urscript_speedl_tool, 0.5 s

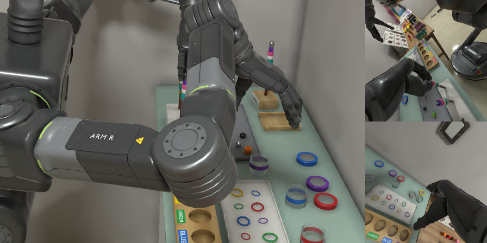R 165 529 987, 0 100 0, 100 0 7, 96, tips 15 -12 123, 21 106 124, 4 106 125, -13 107 122, -28 104 102. L 33 622 1367, 0 100 0, -2 0 100, 7, tips 17 -35 124, 24 -55 126, 6 -59 126, -10 -42 56, -22 -41 51. Base. Camera 1584, 2 48 88, 100 -4 0

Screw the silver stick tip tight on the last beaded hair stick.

speedl(in_tool([0.000, -0.001, 0.000, 0.00, 0.00, 0.00]), a=5) # right
rq_move(0) # right
set_thumb([0.000, 0.000, 0.000]) # right
set_index([0.000, 0.000, 0.000]) # right
set_middle([0.000, 0.000, 0.000]) # right
set_ring([0.000, 0.000, 0.000]) # right
set_little([0.000, 0.000, 0.000]) # right
speedl(in_tool([0.003, 0.000, 0.000, -0.01, 0.01, -1.62]), a=5) # left
rq_move(205) # left
set_thumb([-0.001, 0.010, 0.001]) # left
set_index([0.000, -0.016, 0.000]) # left
set_middle([0.000, -0.008, 0.000]) # left
set_ring([0.001, 0.003, 0.008]) # left
set_little([0.001, 0.005, 0.008]) # left
set_base([0.000, 0.000, 0.000])
